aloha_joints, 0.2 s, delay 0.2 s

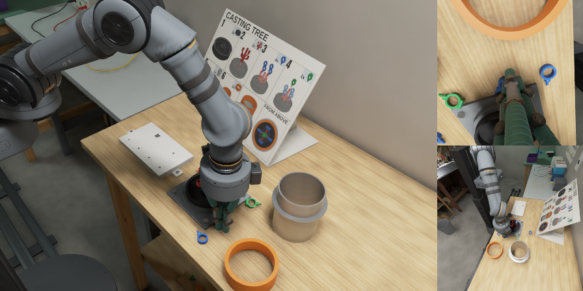R joints 54 3 52 94 -10 40 -4, 372 -465 862, 0 1 -100, -90 -44 0, 4. Torso joints 805. Base. Camera 4 -857 1575, 50 56 -66, 75 -66 1
[0.941, 0.058, 0.907, 1.647, -0.171, 0.694, -0.066, 0.03, 0.805, 0.000, 0.000, 0.000]

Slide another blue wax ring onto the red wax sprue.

[0.980, 0.122, 0.751, 1.739, 0.117, 0.797, -0.026, 0.00, 0.805, 0.000, 0.000, 0.000]
